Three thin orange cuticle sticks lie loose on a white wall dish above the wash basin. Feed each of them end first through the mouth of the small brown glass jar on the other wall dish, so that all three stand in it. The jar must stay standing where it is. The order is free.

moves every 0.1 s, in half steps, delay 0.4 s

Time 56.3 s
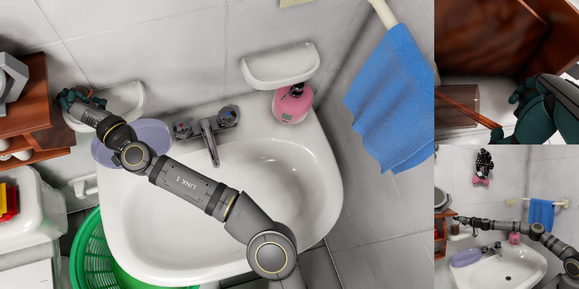C568 R428666346473538588420441500025t513513590i513566592m505536562e530666262

R563452426
R569456411
R569460405
R562466412
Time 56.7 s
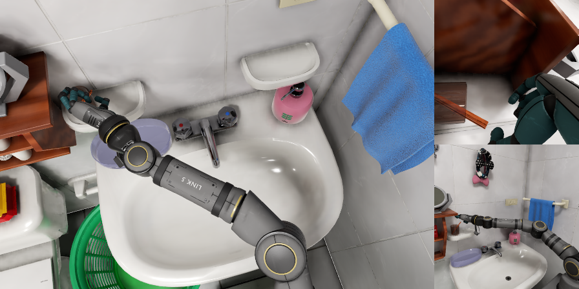C568 R433661343473538589420441500025t513513590i513566592m505536562e537660261

R552472425
R536482449
hold
hold
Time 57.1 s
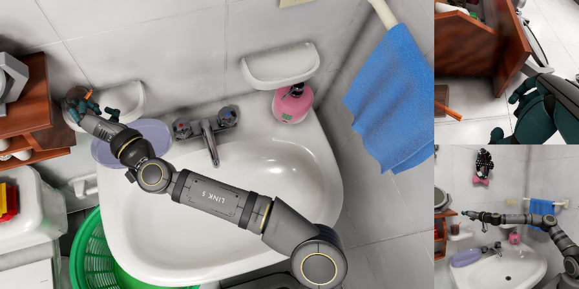C568 R443654329473538589420440500025t513513590i513566592m505536562e552650256

hold
hold
hold
hold
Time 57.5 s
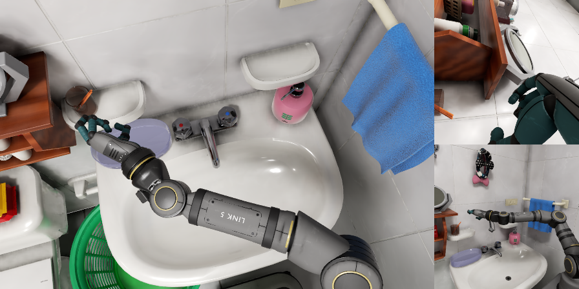C568 R448651322473538589420441501025t513513590i513566592m505536562e557646252

hold
hold
hold
hold
